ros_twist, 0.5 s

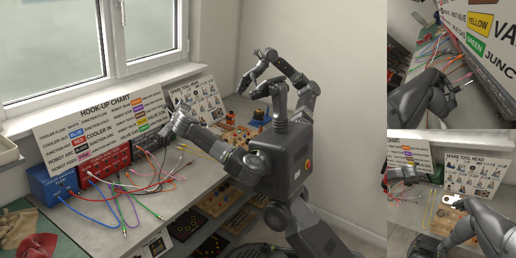R 396 -281 331, -27 55 -79, 94 -3 -34, 96, tips 15 -12 123, 21 106 124, 4 106 125, -13 107 122, -28 104 102. L 631 127 78, 17 1 -99, 4 -100 0, 0, tips 18 -37 107, 19 -53 109, 7 -46 62, -10 -44 55, -22 -42 51. Base. Camera -429 1182 974, 56 -69 -47, -77 -64 2

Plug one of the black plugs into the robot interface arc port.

right_twist: {linear: {x: 0.000, y: 0.000, z: 0.000}, angular: {x: 0.00, y: 0.00, z: 0.00}}
right_gripper: {position: 0.096}
right_thumb: {thumb_x: 0.000, thumb_y: 0.000, thumb_z: 0.000}
right_index: {index_x: 0.000, index_y: 0.000, index_z: 0.000}
right_middle: {middle_x: 0.000, middle_y: 0.000, middle_z: 0.000}
right_ring: {ring_x: 0.000, ring_y: 0.000, ring_z: 0.000}
right_little: {little_x: 0.000, little_y: 0.000, little_z: 0.000}
left_twist: {linear: {x: 0.025, y: -0.002, z: 0.001}, angular: {x: 0.00, y: -0.01, z: -0.06}}
left_gripper: {position: 0.000}
left_thumb: {thumb_x: 0.000, thumb_y: 0.000, thumb_z: 0.000}
left_index: {index_x: 0.000, index_y: 0.000, index_z: 0.000}
left_middle: {middle_x: 0.000, middle_y: 0.000, middle_z: 0.000}
left_ring: {ring_x: 0.000, ring_y: 0.000, ring_z: 0.000}
left_little: {little_x: 0.000, little_y: 0.000, little_z: 0.000}
cmd_vel: {linear: {x: 0.000, y: 0.000}, angular: {z: 0.000}}
